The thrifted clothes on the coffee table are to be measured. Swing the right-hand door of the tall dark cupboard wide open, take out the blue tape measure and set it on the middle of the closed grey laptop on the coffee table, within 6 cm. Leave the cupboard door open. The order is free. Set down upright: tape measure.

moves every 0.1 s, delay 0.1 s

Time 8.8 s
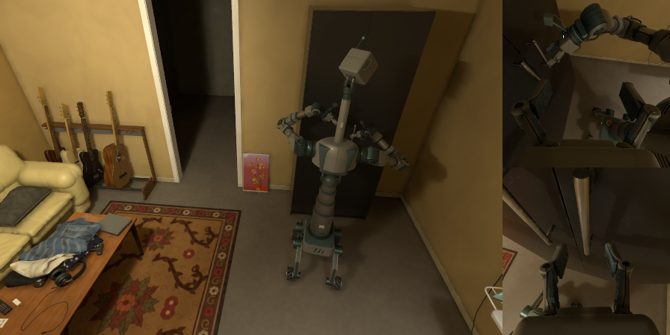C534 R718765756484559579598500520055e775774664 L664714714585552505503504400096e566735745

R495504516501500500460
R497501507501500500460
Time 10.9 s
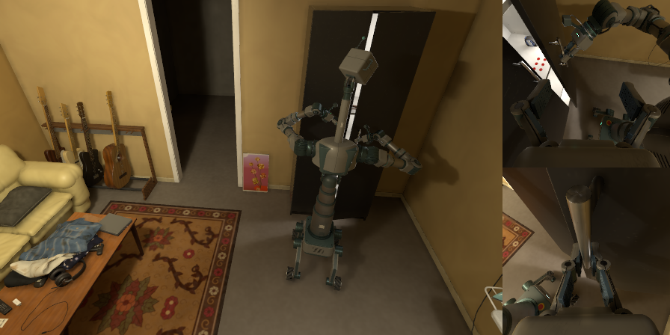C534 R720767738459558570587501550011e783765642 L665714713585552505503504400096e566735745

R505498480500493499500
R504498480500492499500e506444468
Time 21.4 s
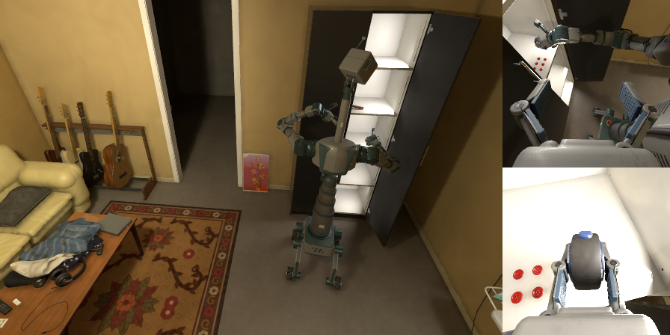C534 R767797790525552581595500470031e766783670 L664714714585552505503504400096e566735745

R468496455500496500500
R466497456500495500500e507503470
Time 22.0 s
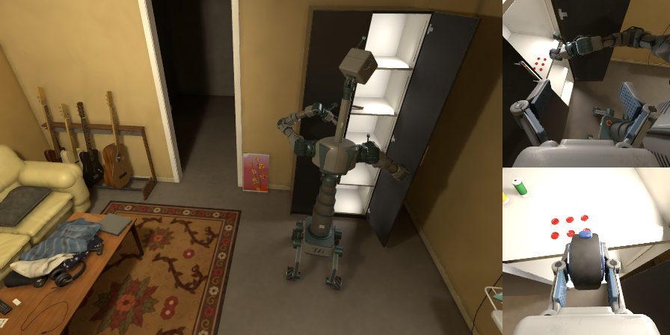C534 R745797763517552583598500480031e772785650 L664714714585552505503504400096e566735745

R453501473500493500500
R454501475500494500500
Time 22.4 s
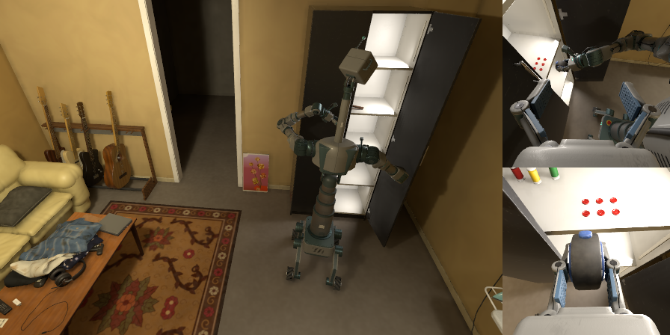C534 R726799752509553584599500489031e770789647 L664714714585552505503504400096e566735745

R487498493500498500500e495507501
hold
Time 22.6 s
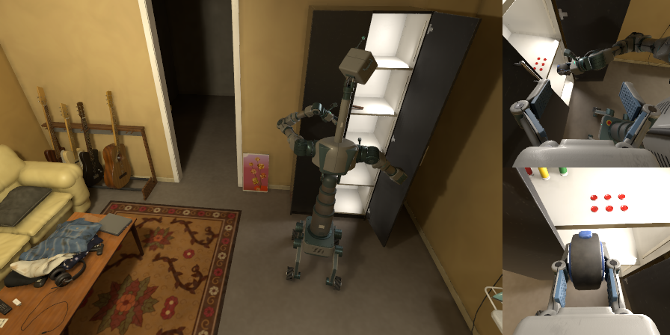C534 R722799750508553585600500491031e769791647 L664714714585552505503504400096e566735745

hold
hold
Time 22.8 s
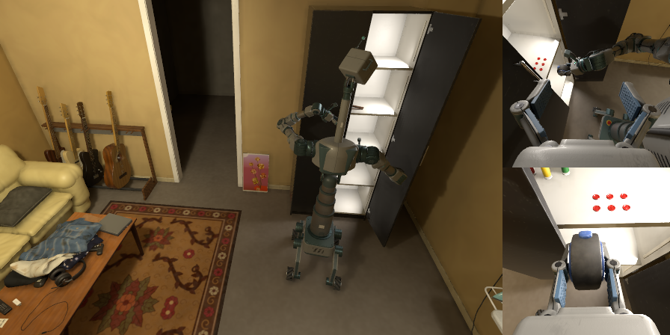C534 R722799750507553585600500492031e768791647 L664714714585552505503504400096e566735745

hold
B500500501
B496505508
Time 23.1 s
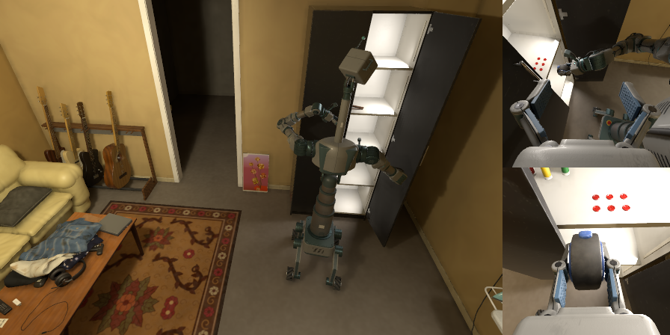C534 R722799750507553585600500492031e768791647 L664714714585552505503504400096e566735745

B489515522
B481526537
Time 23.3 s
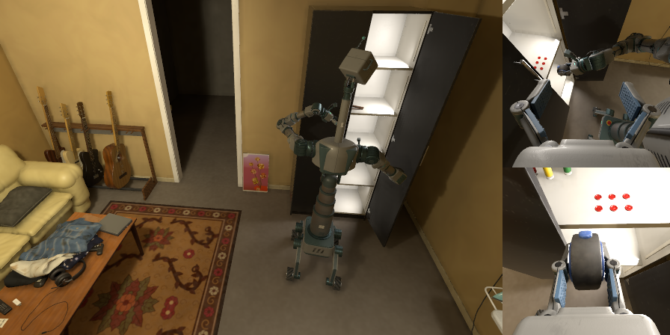C534 R720799751505553585600500493031e768791647 L663714714585553506505504400096e564735744

B474536551
B468543561
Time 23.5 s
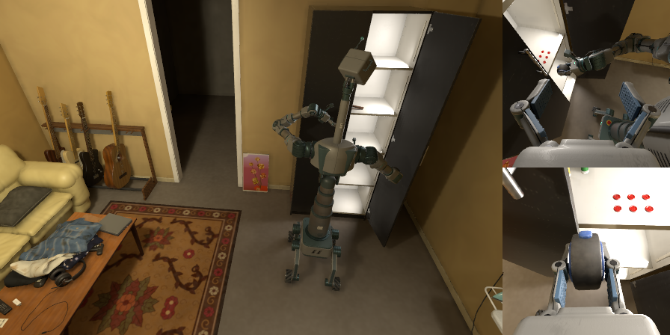C534 R706800752500553585600501500031e761792652 L653714711584553512511504401096e552735737

R493496499 B463548569
B462548571
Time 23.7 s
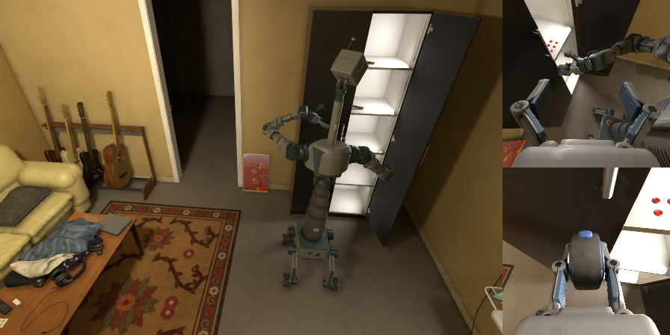C534 R682799753492553585600500509031e749792659 L632714707583552520521504402096e532736723

B462547571
B465543566
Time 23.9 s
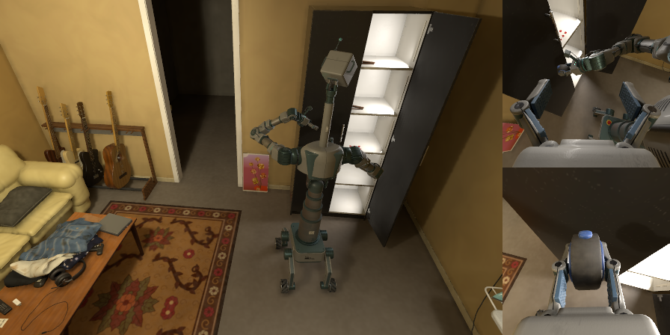C534 R656799751484553583598499520031e734792664 L611714700581552528531504405096e512736705

B469538559
B476530547
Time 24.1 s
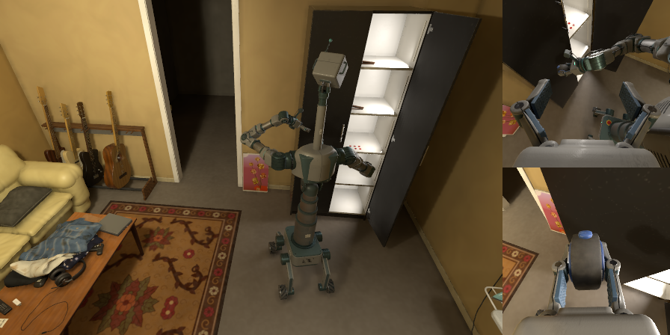C534 R635799746476553581596499529031e721792667 L595714691578552536540504408096e496735688

B484520531
B492511516
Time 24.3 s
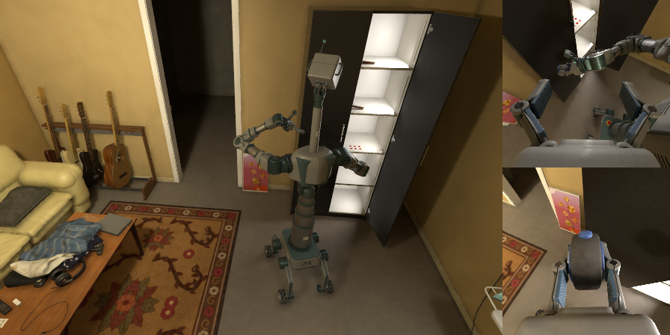C534 R621798742471553580594499535031e711791669 L584714684575552541546504411096e486734674

B499504505
B504503502
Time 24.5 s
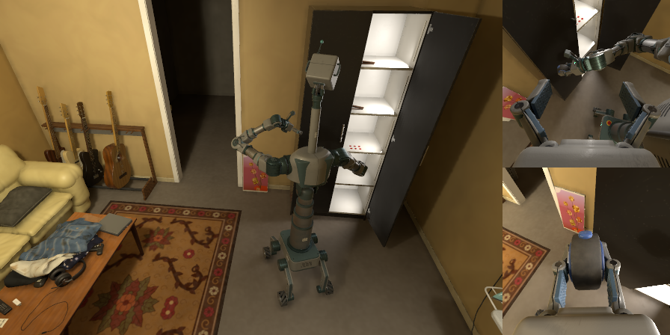C534 R618798741469553579593499537031e708791669 L582714683574552542547504412096e483734669

B507507505
B509511508
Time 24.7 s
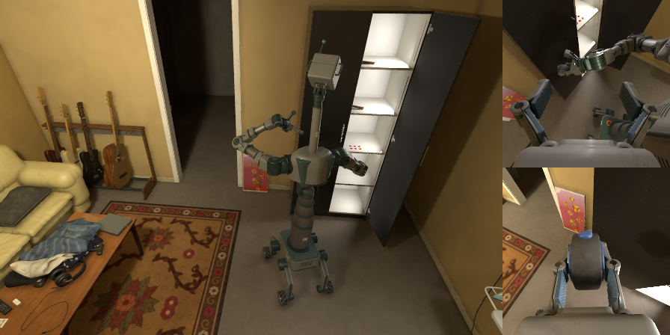C534 R619799743468553579593500537031e707791670 L584714685574553542547504412096e482734669

B512515511
B515519514
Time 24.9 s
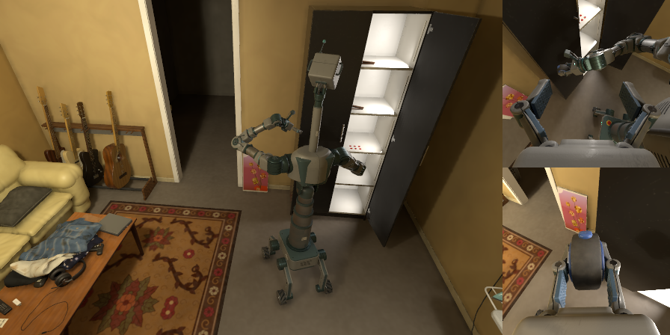C534 R614799745467553578592500539031e704791673 L581714686573553543549504413096e478735668

B518522517
B520523519
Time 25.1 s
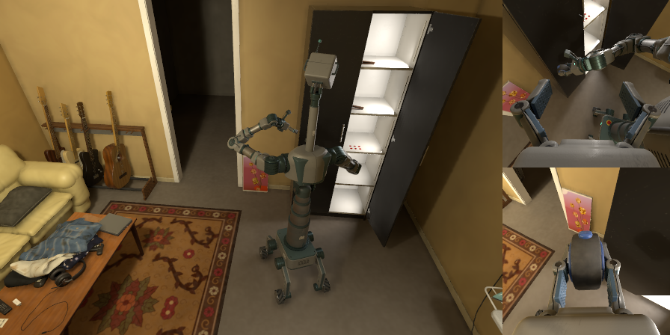C534 R605799747465553578591500541031e697792678 L573714687572552545551504414096e472735667

B523525521
B525528524
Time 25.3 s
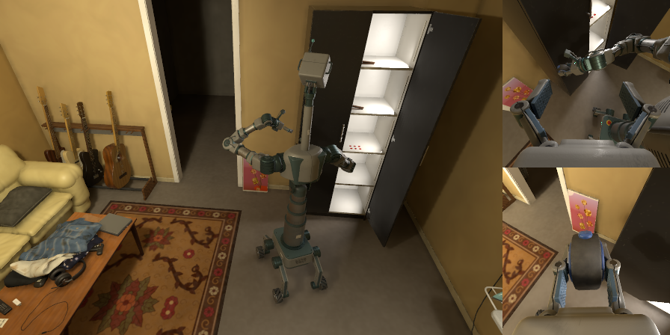C534 R594799750463553577590500543031e689792684 L563714690571552547553504415096e464735666

B528532527
B530535529
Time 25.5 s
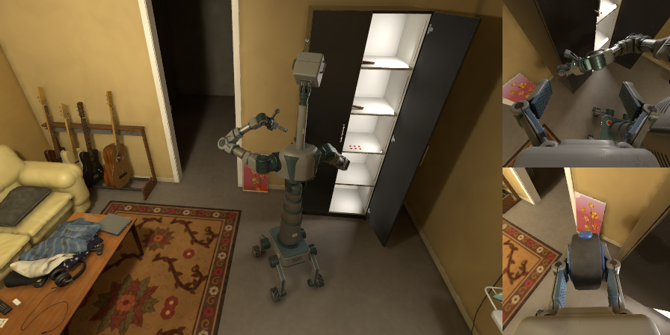C534 R582799754460553575588500547031e679792690 L554714693569552550556504417096e456735666

B532538531
B535541533
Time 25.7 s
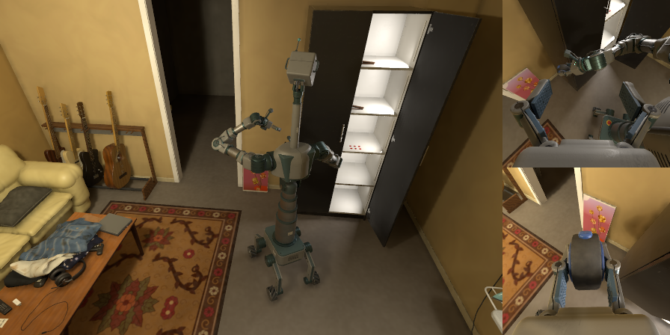C534 R567799758457553573586500550031e667792698 L541714696567553553560504420096e445735664

B536543535
B538545537
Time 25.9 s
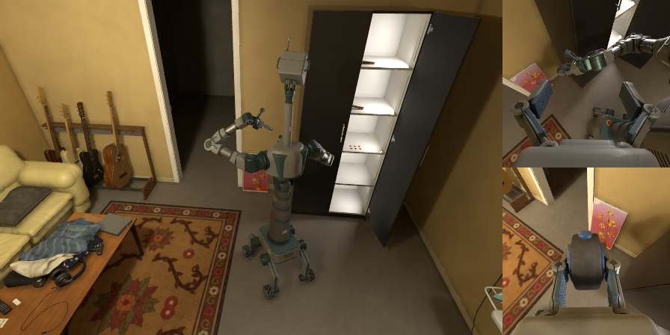C534 R549799762454553571584500555031e652792707 L526714698564552556564504423096e432735661

B540547538
B542549540
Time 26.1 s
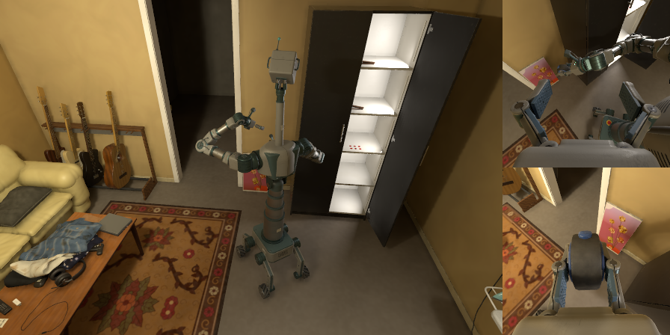C534 R529799765450553568580500559031e636792716 L510714699561552560568504427096e418735658

B543551542
B544553542
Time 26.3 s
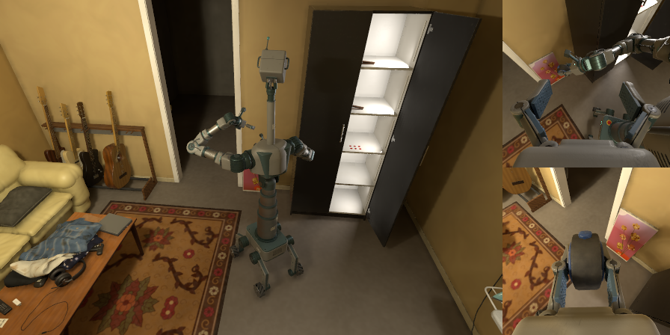C534 R508799767445553565577500564031e617792724 L493713700557552563573504431096e403735654

B546555543
B546557545
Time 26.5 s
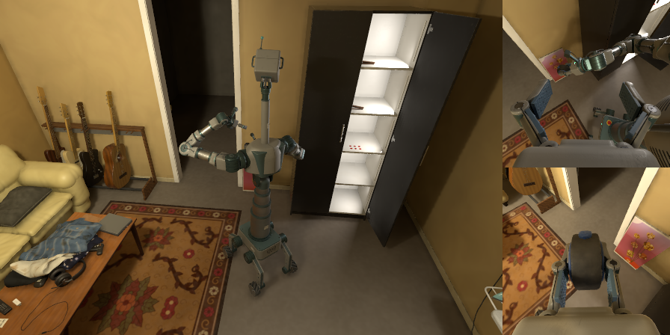C534 R486798767441552562572500569031e595792732 L476713700552553567577505436096e387736646

B547558546
B548558547
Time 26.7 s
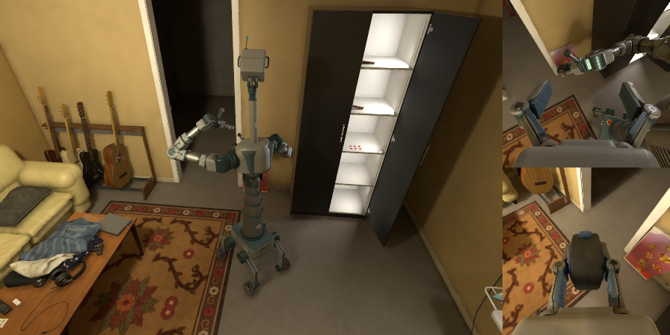C534 R459799766437553558568500574031e572793739 L453714698548552570581504442096e371737638

B547557548
B547557548
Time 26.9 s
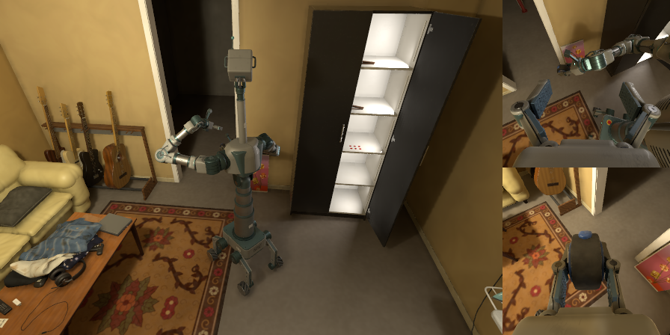C534 R433798762434553553562499578031e548793744 L432713694543552574585504447096e354737629

B549558548
B550561551
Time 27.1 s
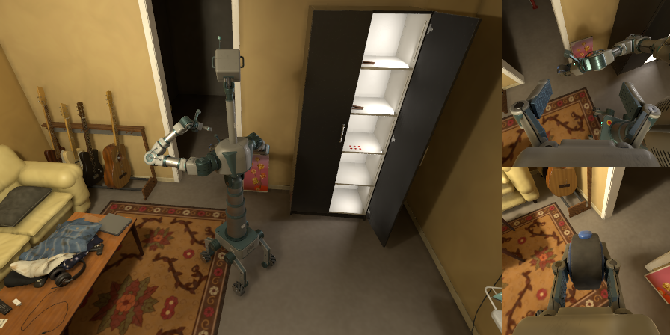C534 R410797757430552548556500583031e526793747 L413713689538552577588505453096e340737621

B549560549
B549559548
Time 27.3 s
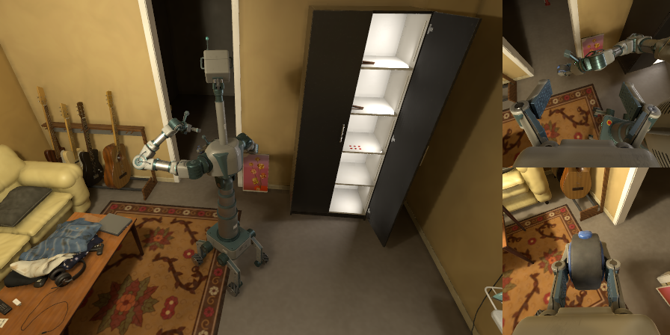C534 R384798751427552543550500586031e501792750 L393713684532552579592505460096e325737610

B549558547
B548557545
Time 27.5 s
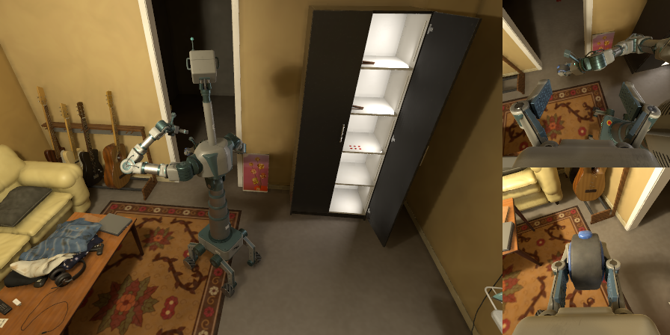C534 R359799744424553537544500590031e477792750 L372713678526552581594504467096e311737599

B548557546
B546557545
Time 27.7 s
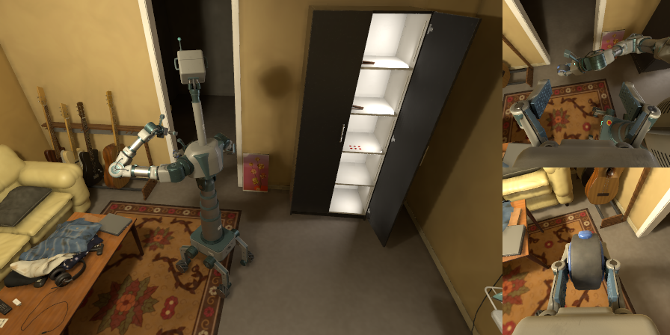C534 R337799736421553532538500593031e453792748 L355713671521553582596504473096e298737586

B544555543
B543553542
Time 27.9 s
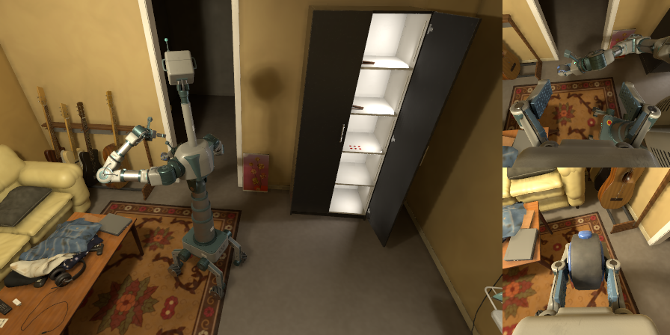C534 R315798724419553527531500595031e429793745 L337713660515552584598505480096e286737571

B542550541
B541548540
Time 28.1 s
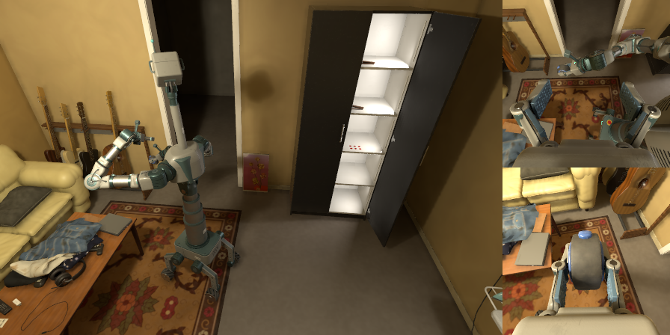C534 R295798711418553522525499597031e407793740 L321713648510552585599504486096e276737557

B540547538
B538544537
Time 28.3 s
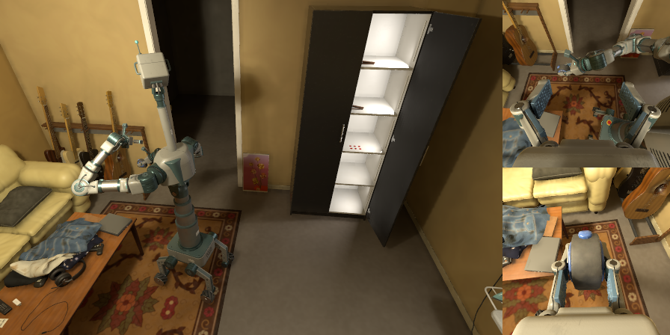C534 R276799699417553517519499598031e389792735 L305714638505552585600504492096e267736545

B535542535
B533539532
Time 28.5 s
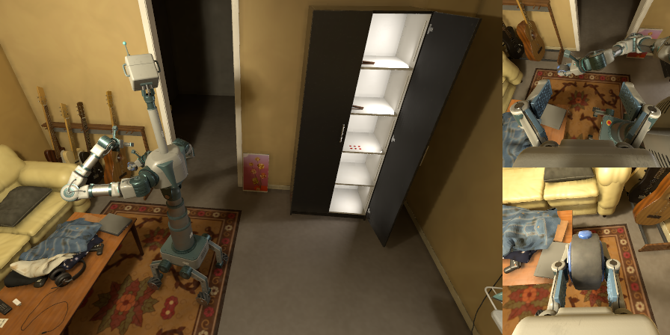C534 R261798687416553512514500599031e372792730 L294713628500552585600504497096e260735534

B531537530
B529534528
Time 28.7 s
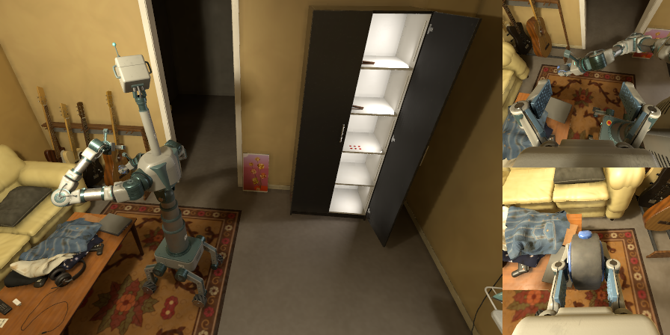C534 R249798677415553508510500600031e356792724 L284713619496552585600504502096e254735524

B527532527
B525529524
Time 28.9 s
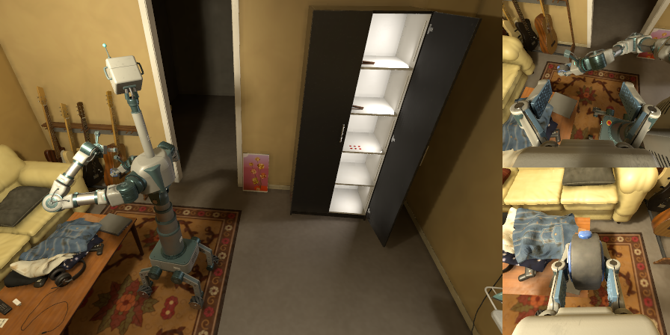C534 R238799667415553505505500600031e343792718 L276713611493552585600504506096e249735513

B523527521
B519523518
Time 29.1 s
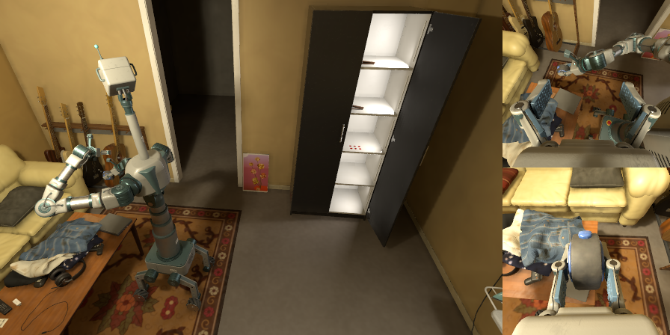C534 R229798658415553502502500600031e332792713 L269713603490552585599504510096e245735504

B517520517
B514516514
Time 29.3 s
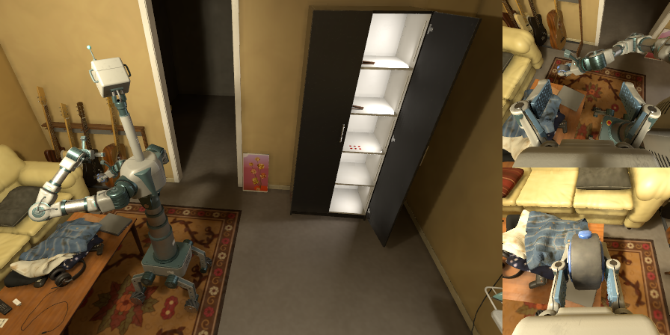C534 R222799650415553500499500600031e323792708 L263713597487552584599504512096e242735497

B512513511
B509509508
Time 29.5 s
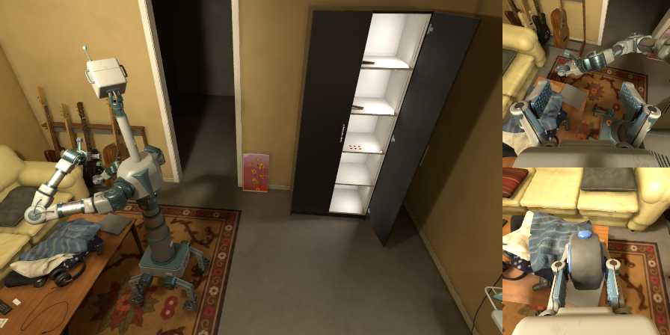C534 R218798645415553498497500600031e316792704 L260713593486552584599504514096e241735492

B506506505
hold
